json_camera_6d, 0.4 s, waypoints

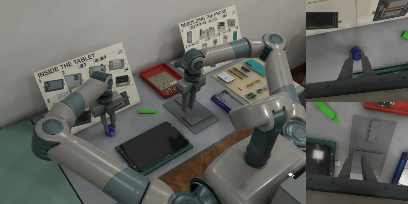R 156 25 1413, -3 74 67, 81 -37 46, 27. L -185 109 1347, 3 72 70, 81 -43 40, 24. Camera 1022, 3 -75 -66
{"right": {"position": [0.156, 0.025, 1.413], "rotation": [-0.590, -0.553, 0.589, 0.807, -0.373, 0.457], "gripper": 0.027}, "left": {"position": [-0.185, 0.109, 1.347], "rotation": [-0.586, -0.550, 0.594, 0.809, -0.427, 0.403], "gripper": 0.024}}

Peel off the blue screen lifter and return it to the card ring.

{"right": {"position": [0.156, 0.025, 1.413], "rotation": [-0.590, -0.552, 0.589, 0.807, -0.374, 0.457], "gripper": 0.027}, "left": {"position": [-0.186, 0.110, 1.349], "rotation": [-0.586, -0.549, 0.595, 0.809, -0.427, 0.403], "gripper": 0.070}}
